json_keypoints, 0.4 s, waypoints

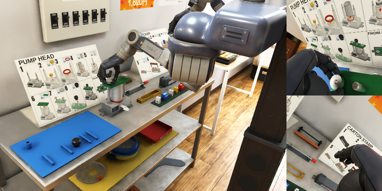R 446 -353 351, 0 0 -100, 100 0 0, 96, tips 15 -12 123, 21 106 124, 4 106 125, -13 107 122, -28 104 102. L 572 12 165, 0 0 -100, -77 -64 0, 22, tips 15 -28 124, 24 -66 125, 6 -66 124, -10 -40 65, -21 -39 59. Base. Camera -182 752 643, 53 -71 -46, -78 -63 7
{"right": {"points": [446.4, -353.7, 471.1, 388.2, -353.2, 351.2, 504.2, -353.2, 350.9], "thumb": [14.9, -12.0, 123.1], "index": [21.1, 105.6, 124.2], "middle": [3.9, 106.3, 125.3], "ring": [-12.5, 106.7, 121.6], "little": [-28.1, 104.4, 102.2]}, "left": {"points": [571.8, 12.0, 284.9, 555.6, -1.2, 164.8, 588.2, 25.7, 164.9], "thumb": [15.2, -28.4, 123.6], "index": [24.0, -65.7, 124.8], "middle": [6.1, -65.6, 124.5], "ring": [-10.0, -40.1, 65.3], "little": [-21.2, -39.3, 58.9]}, "base": [0.0, 0.0, 0.000]}

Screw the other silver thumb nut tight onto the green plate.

{"right": {"points": [446.3, -353.5, 471.2, 388.0, -353.0, 351.4, 504.0, -353.0, 351.1]}, "left": {"points": [572.5, 13.1, 285.1, 560.3, 10.1, 165.2, 584.1, 16.9, 165.1], "thumb": [18.9, -61.3, 110.0], "index": [21.0, -47.2, 118.4], "middle": [5.1, -49.7, 118.1], "ring": [-10.0, -40.1, 61.2], "little": [-20.5, -39.2, 54.9]}, "base": [-0.1, -0.1, 0.000]}
